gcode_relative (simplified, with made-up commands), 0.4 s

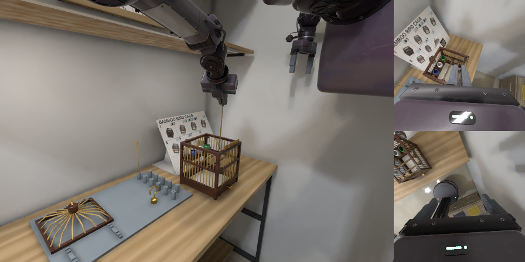R 439 -313 528, 0 0 -100, 0 -100 0, 110. L 458 96 404, 48 -58 -66, -78 -63 -1, 7. Base. Camera -112 544 487, 83 -50 -27, -51 -86 4

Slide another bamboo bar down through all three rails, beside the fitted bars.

T2 G91 G1 X-6.3 Y-8.4 Z0.6 A0.0 B0.0 C-1.2 S4.3
